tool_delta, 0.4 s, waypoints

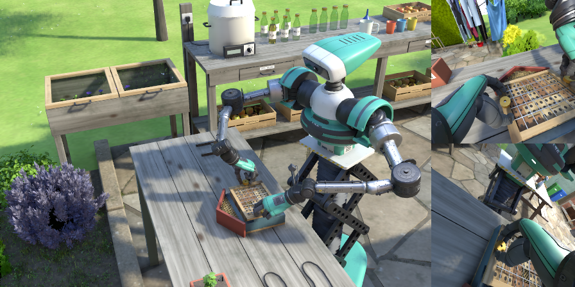R 83 1161 1603, 0 100 0, 97 0 26, 22, tips 15 28 125, 24 64 126, 6 66 126, -10 41 66, -22 39 60. L 150 1166 1410, -23 86 45, 95 9 31, 52, tips 16 -13 125, 24 -80 126, 7 -80 125, -10 -40 66, -21 -39 59. Base. Camera 1263, -2 52 86, 100 4 0

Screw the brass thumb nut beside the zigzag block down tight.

R499500502500500571484t501509498i499496499m499494498r500500497l501500497 L496501507501500500503t492502500i500500500m500500500r500500500l499500499 B500500500
